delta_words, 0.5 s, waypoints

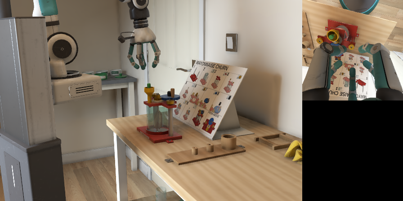R -24 156 1386, 10 99 3, 34 -6 94, 59, tips 0 -38 147, 35 -11 146, 22 30 147, -22 30 146, -35 -12 146. Base. Camera 1285, -1 22 98, 100 3 0

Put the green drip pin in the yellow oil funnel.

R left 5 up 13 away 37 tipaway 1 ccw 6 tipright 1 open 1t500500500i500500500m500500500r500500500l500500500 B500500500
